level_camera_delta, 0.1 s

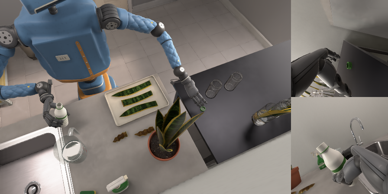R -430 865 334, 85 33 -41, -30 -33 -89, 37, tips 16 17 123, 26 69 125, 6 73 125, -15 76 121. L 329 1069 545, 68 72 -13, -11 27 96, 96, tips 17 13 122, 29 -105 124, 6 -107 125, -18 -107 121. Camera 1134, -1 89 46, 100 1 0

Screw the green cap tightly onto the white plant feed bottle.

R500500500500500500485t503531492i499482495m500489497r500497500 L514511466511506492500t500501500i501499500m500500500r500501500
